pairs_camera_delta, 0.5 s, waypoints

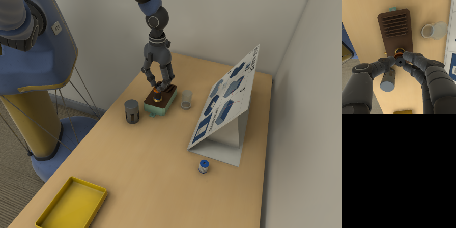R -56 -123 934, -4 72 69, 84 40 -37, 16, tips 0 -20 176, 15 18 178, -15 20 178. Base. Camera 686, 5 -72 -69

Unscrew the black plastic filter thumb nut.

position x=+0 y=+0 z=+0 rotation rx=+0.0 ry=+0.3 rz=+0.4 grip=+12 thumb thumb_x=+0 thumb_y=-6 thumb_z=+0 index index_x=+0 index_y=+7 index_z=+0 middle middle_x=+0 middle_y=+5 middle_z=+0 | base forward=+0 left=+0 turn_left=+0.0
